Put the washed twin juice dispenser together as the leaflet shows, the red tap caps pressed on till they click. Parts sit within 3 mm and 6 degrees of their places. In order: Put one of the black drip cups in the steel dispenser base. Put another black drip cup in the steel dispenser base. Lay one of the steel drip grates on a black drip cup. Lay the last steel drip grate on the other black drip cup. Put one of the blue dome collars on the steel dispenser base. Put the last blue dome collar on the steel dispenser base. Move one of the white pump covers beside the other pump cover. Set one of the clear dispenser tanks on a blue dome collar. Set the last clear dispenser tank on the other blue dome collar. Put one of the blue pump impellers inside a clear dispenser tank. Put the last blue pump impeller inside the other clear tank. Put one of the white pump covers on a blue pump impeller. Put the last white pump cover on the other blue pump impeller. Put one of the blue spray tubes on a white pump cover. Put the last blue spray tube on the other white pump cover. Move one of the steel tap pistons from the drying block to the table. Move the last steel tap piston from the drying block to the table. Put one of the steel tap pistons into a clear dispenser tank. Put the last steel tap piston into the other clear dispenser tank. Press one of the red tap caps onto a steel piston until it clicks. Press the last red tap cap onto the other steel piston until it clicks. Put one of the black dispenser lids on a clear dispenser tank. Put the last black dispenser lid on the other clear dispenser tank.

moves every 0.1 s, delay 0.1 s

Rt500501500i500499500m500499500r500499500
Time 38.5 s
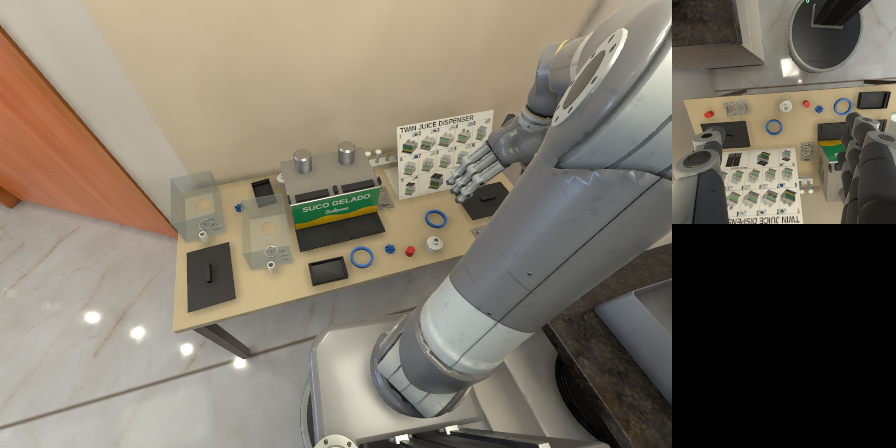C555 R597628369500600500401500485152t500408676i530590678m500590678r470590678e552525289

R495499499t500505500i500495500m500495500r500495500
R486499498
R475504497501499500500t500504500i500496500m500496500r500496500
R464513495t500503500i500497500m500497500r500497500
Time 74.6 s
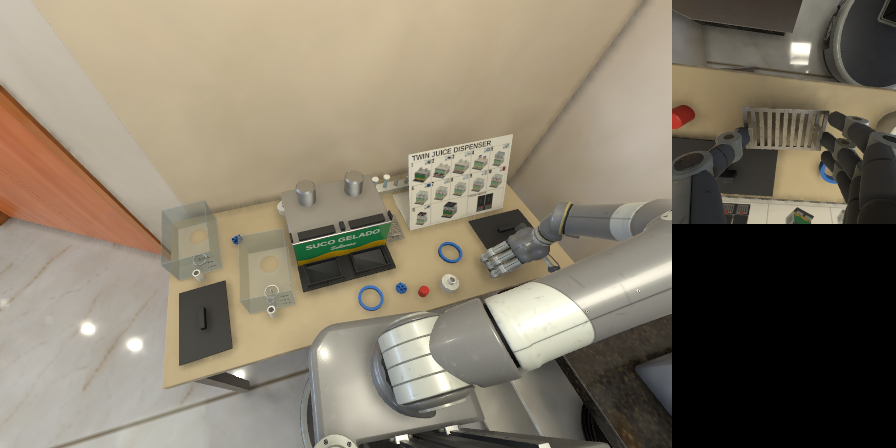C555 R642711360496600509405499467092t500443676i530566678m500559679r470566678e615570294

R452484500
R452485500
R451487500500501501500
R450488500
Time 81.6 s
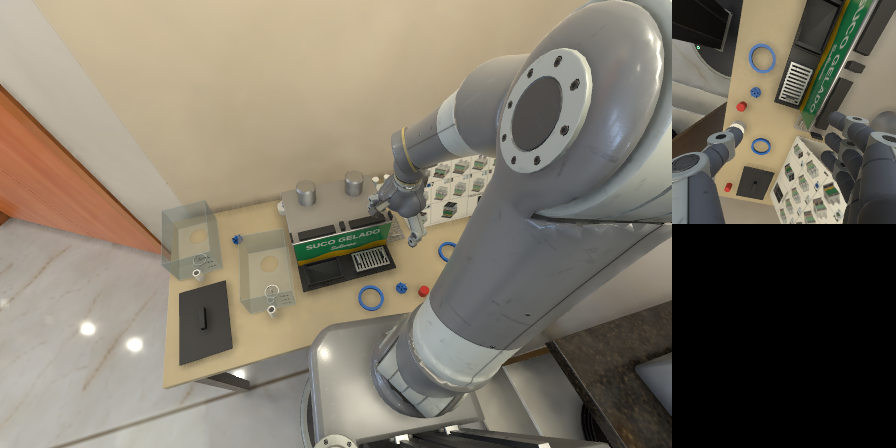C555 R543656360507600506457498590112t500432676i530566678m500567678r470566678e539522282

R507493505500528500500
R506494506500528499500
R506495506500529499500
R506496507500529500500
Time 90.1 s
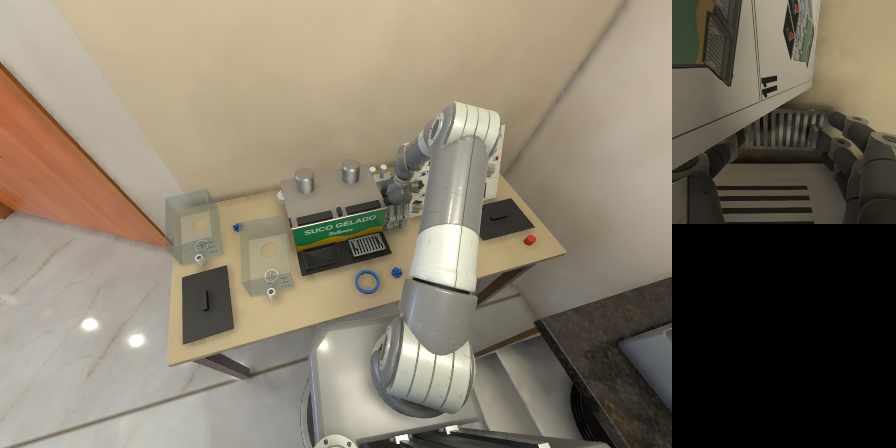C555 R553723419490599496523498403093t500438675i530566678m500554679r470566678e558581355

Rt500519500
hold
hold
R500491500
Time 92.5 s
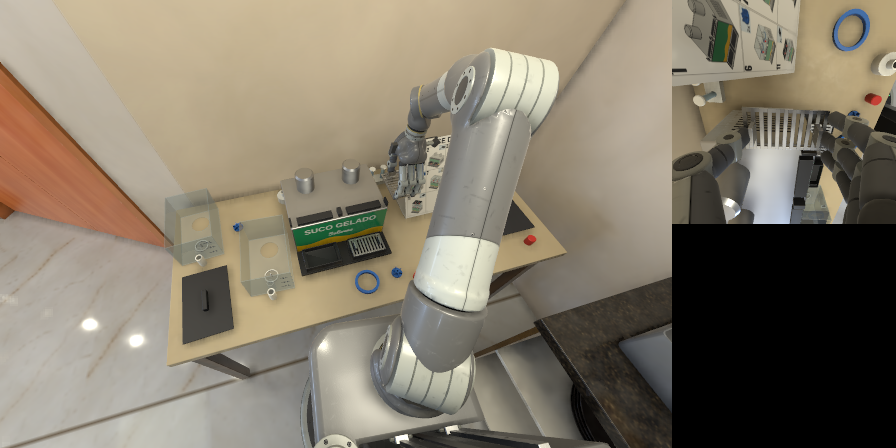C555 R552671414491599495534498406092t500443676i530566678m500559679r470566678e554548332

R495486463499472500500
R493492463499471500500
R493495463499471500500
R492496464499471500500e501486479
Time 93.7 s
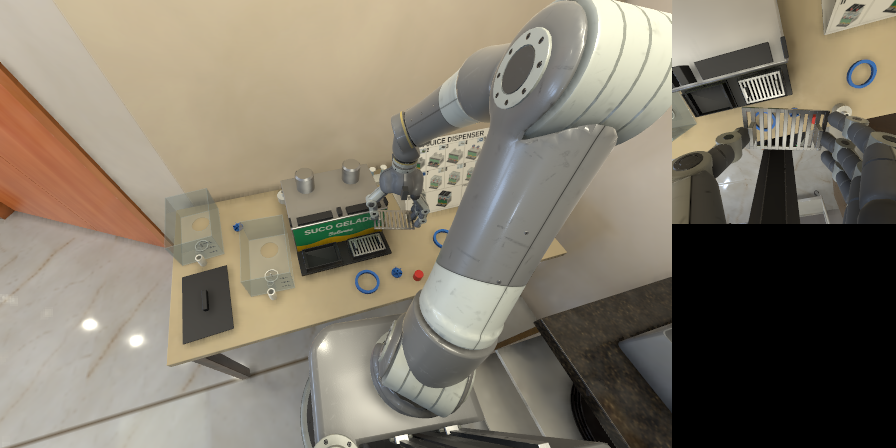C555 R542666371503599490599498510092t500443676i530566678m500559679r470566678e549530305

R489504478499471500500
R489505479499472500500e498496490
R488505481499472500500
R488505483499472501500
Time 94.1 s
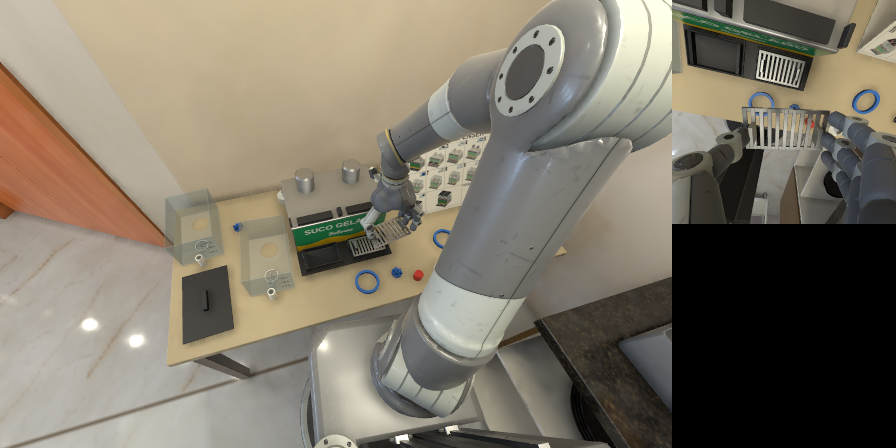C555 R537668361508599492585498553092t500443676i530566678m500559679r470566678e547527300

R486506484499472501500
R487507485500472500500
R487507487500472500500
R486507489500472500500
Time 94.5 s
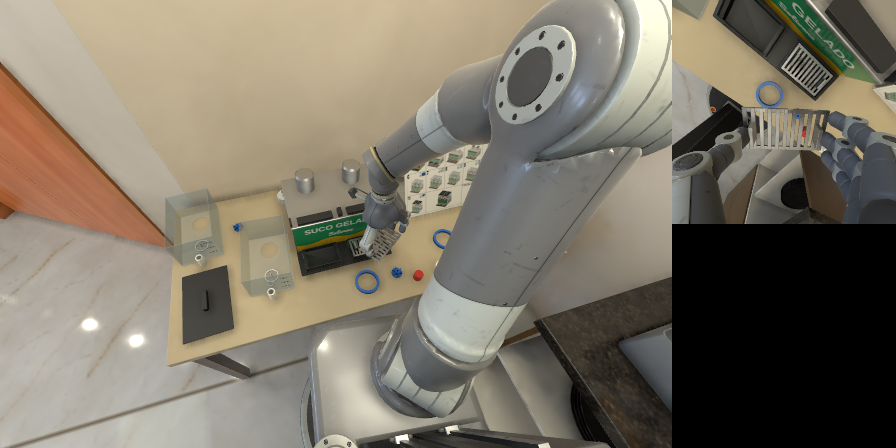C555 R532671354511599496553498585092t500443676i530566678m500559679r470566678e544526298

R485507490500472500500
R485508491499472501500
R485508493499471501500
R485508495500472500500e502502505
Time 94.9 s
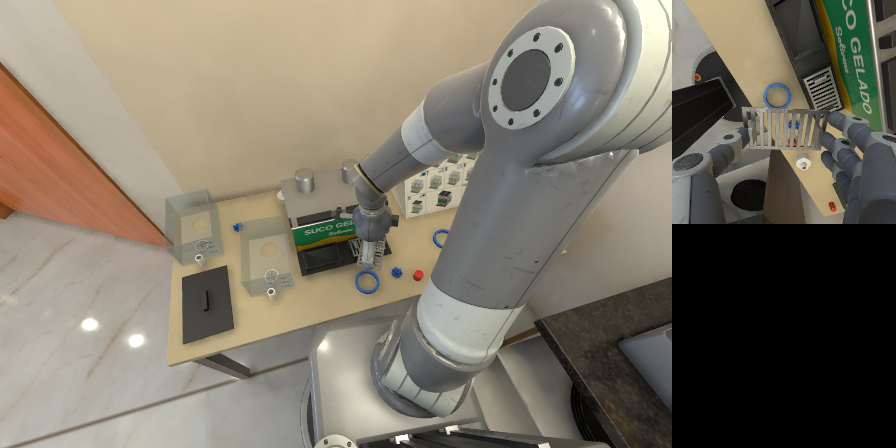C555 R525675350511599500511499599092t500443676i530566678m500559679r470566678e543526298

R485509496500472500500
R484509497500471501500
R483509499500472501500
R483510500500472500500
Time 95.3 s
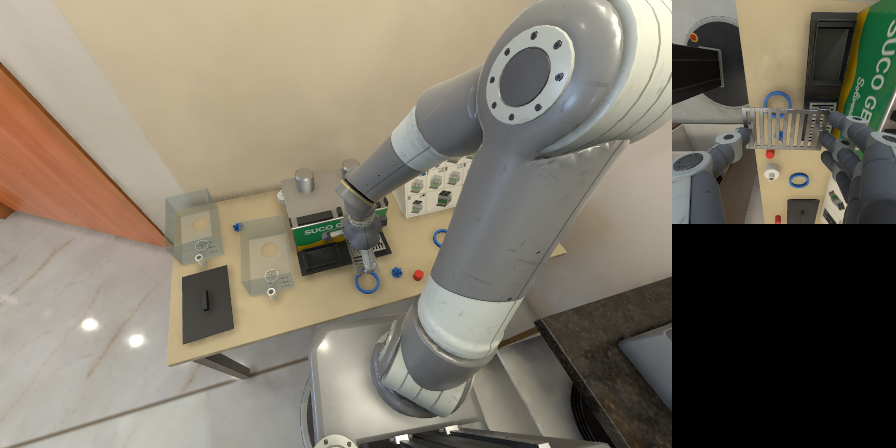C555 R518679349510599505466499594092t500443676i530566678m500559679r470566678e544528302

R483511502500472500500
R483511504500471500500
R482511505500471501500
R482511506500472501500e503511521
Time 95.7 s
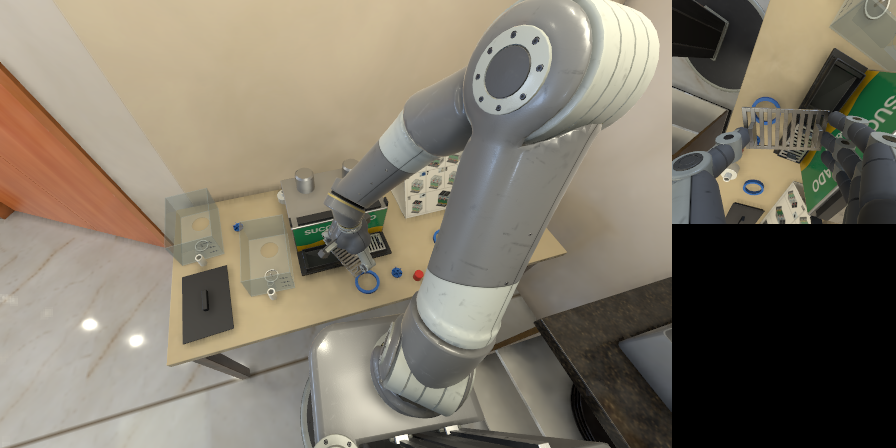C555 R510684350507599508429499570092t500443676i530566678m500559679r470566678e544531311

R482512508500472500500e503512523
R481513510500472500500e501514524
R480514511500472500500e500515524
R480514513501472501500e499516524
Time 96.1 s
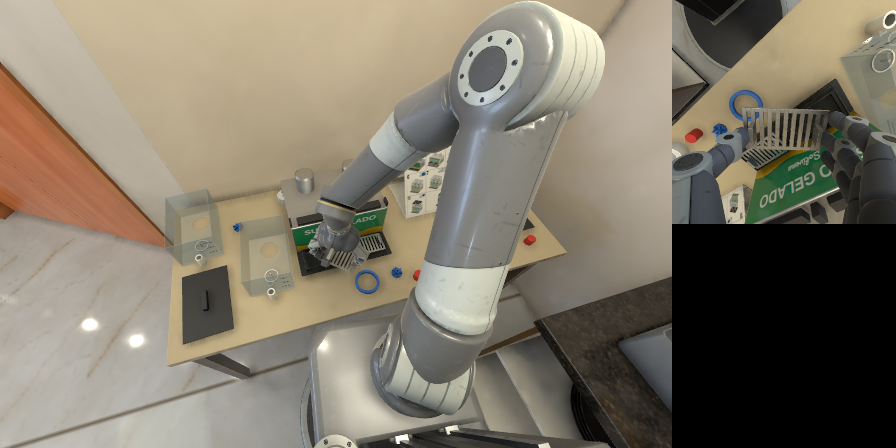C555 R501690354503599510405499532092t500443676i530566678m500559679r470566678e544538322

R480516514501471501500e500518526
R480518515500472500500
R481520516500474500500
R486520512500481501500
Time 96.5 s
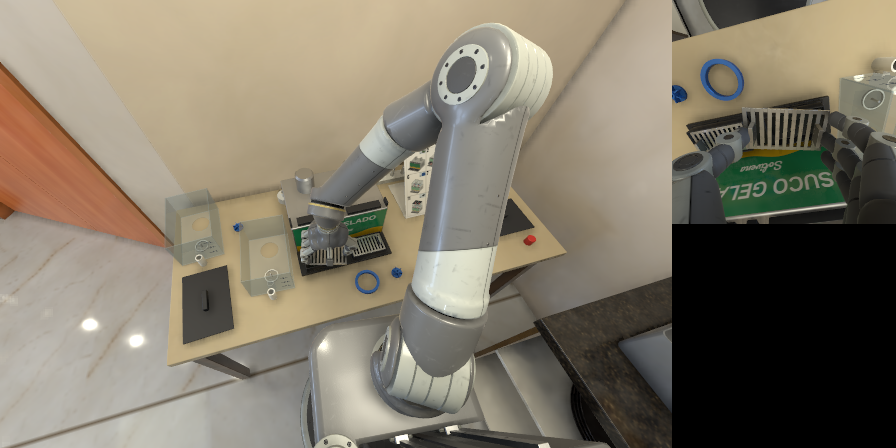C555 R492698360498600510401499488092t500443676i530566678m500559679r470566678e544548334

R492518507501489501500
R496510503501495500500
hold
R500499500
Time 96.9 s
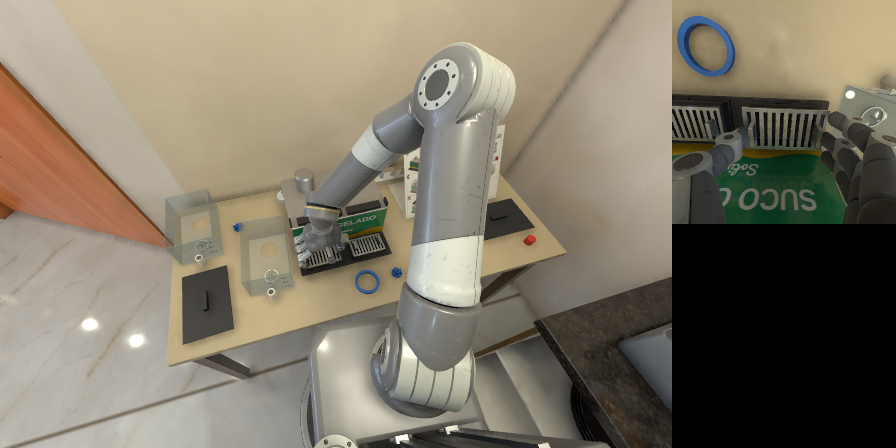C555 R489704363496599509404499473092t500443676i530566678m500559679r470566678e542552339

R501499500
hold
hold
R500506505503499500500
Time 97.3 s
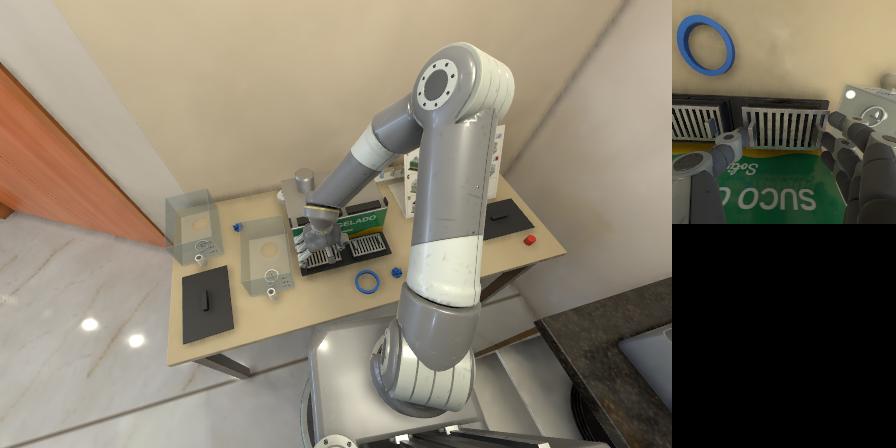C555 R489704363496599510404499473092t500443676i530566678m500559679r470566678e542552339

R499512509506499500500
R498513508506500499500
R499511505504500499500
R499507501502500500500
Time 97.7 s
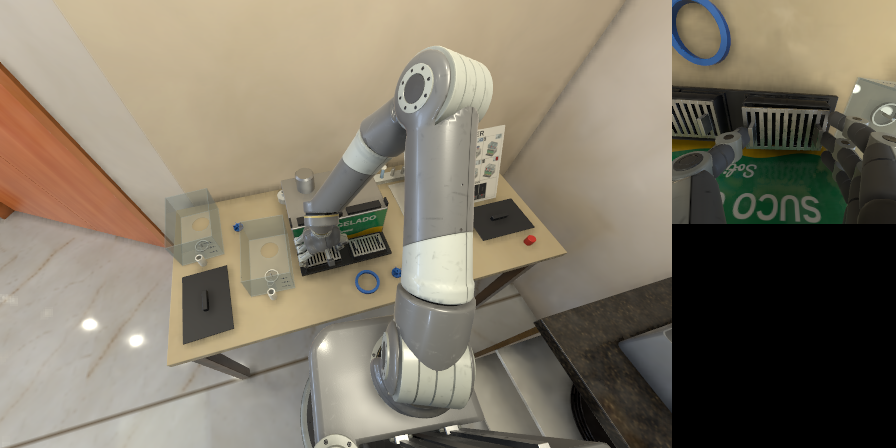C555 R488710367497598517404502472092t500443676i530566678m500559679r470566678e535554341

R499504498
R500503499497500501500
R500503501495500502500
R501502503495500502500
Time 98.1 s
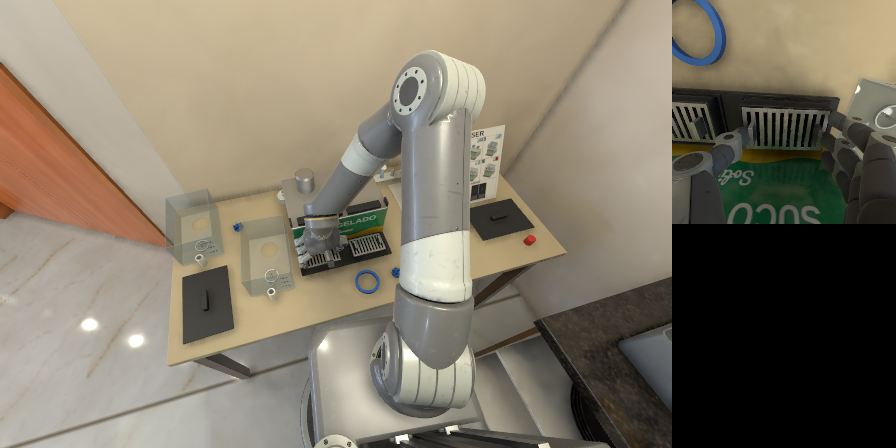C555 R488711366495599514404499472092t500443676i530566678m500559679r470566678e536556343

R501501503496500501500
R500501501
hold
hold
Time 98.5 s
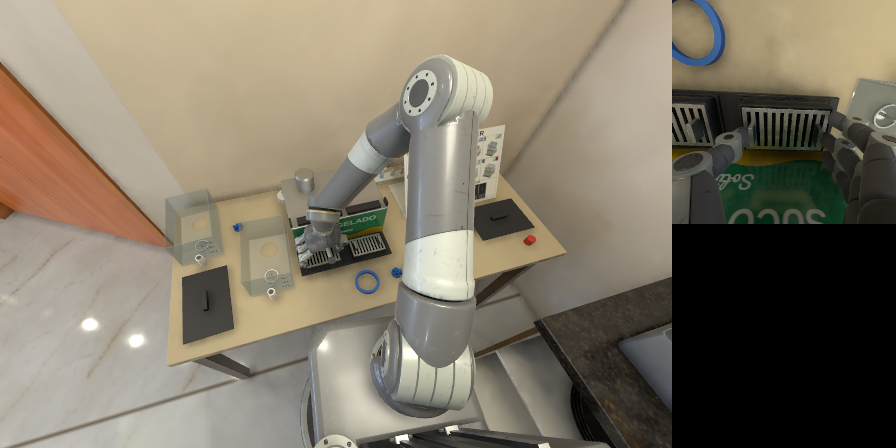C555 R488712367494599510404497472092t500443676i530566678m500559679r470566678e539558344

hold
Rt500498500m500491500
Rt500501500m500500501
Rt500499500i500502500m500502500r500502500
Rt500499500i500503500m500503500r500503500
Ri500501500r500501500
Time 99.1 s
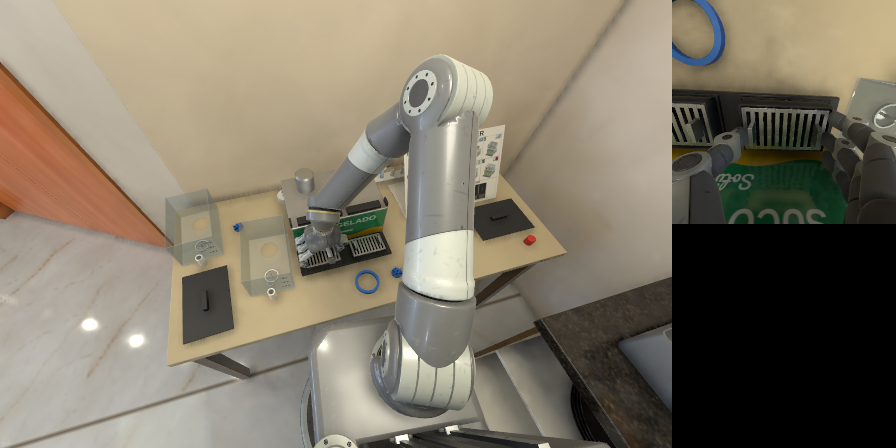C555 R488712367494599510404497472096t500441676i530567678m500561679r470567678e539558344

Ri500498500m500501500r500498500
Ri500497500r500497500
Rt500495500m500503500
Rt500494500i500499500m500503499
Rt500494500m500503499
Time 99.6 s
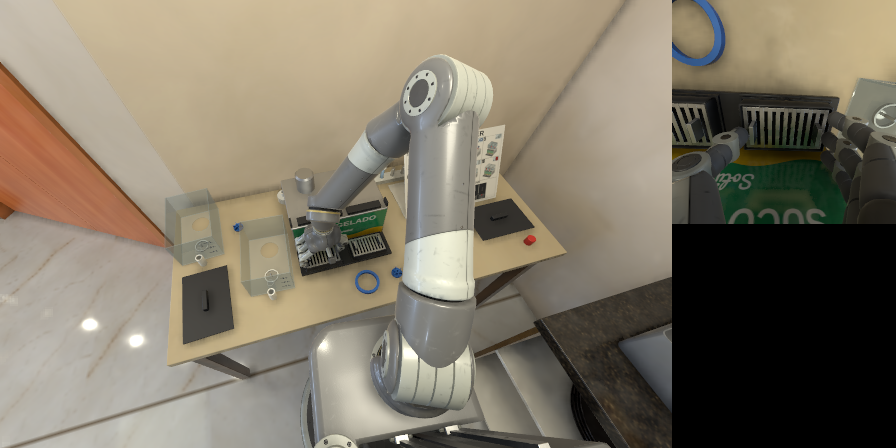C555 R488712367494599510404497472103t500437676i530566678m500563679r470566678e539558344

Rt500496500
R501495500t500501500m500500499
R502486499500499500500t500506500i500497500m500497500r500498500
R511480494499495500500t500502500i500499500m500499500r500500499
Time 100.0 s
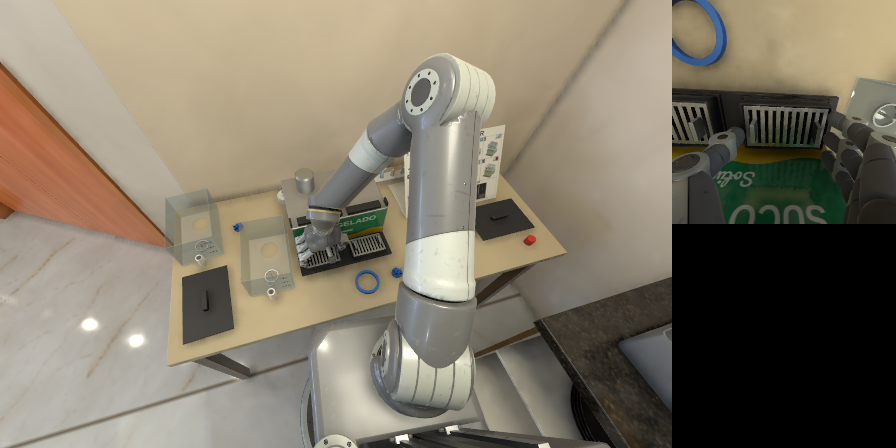C555 R488709367494599510404497472104t500436676i530565678m500564678r470565678e541556342

R525480486498490499500t500506500i500497500m500497500r500497500
R536485481497486499500t500497500i500499500m500500501r500499500
R542492478497483498500m500500501
R544500477497481498500m500501500
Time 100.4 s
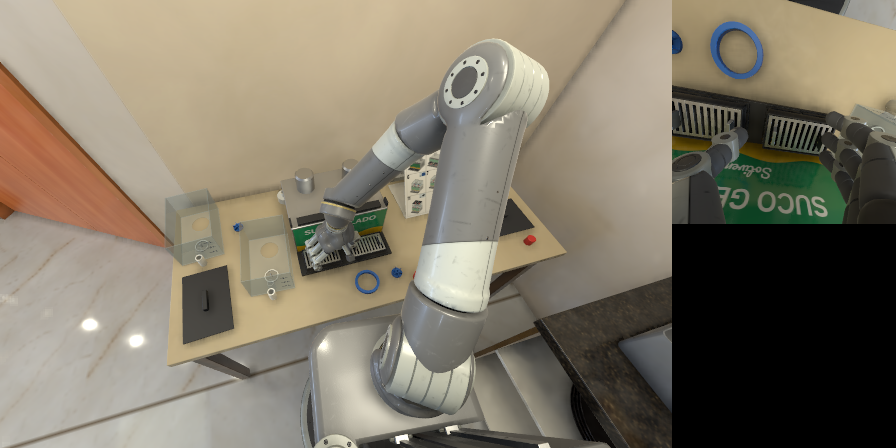C555 R503702359494600506412498453103t500437676i530563678m500563679r470563678e553549333

R544505476496481498500e531499488
R543510478497482497500e526502492
R541515479497484497500e518505497
R531518483498487498500e510508503
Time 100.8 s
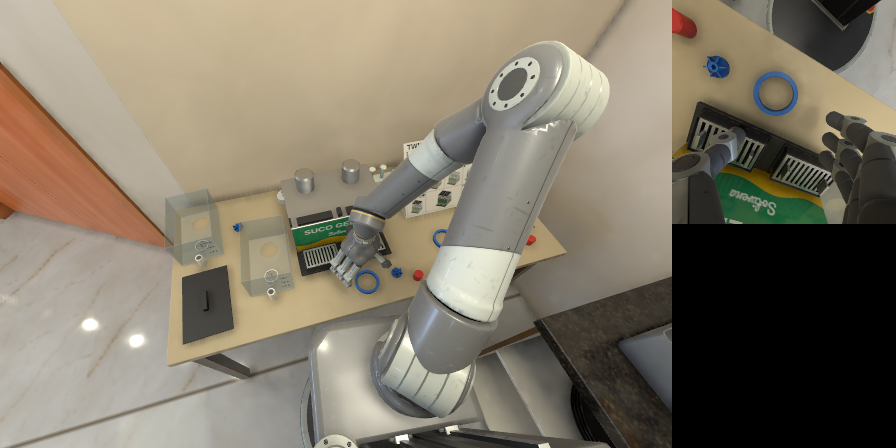C555 R522706349497600500429498430105t500435676i530563678m500563678r470563678e564549330

R519519490499492498500
R508514495
R502506499499499499500
hold
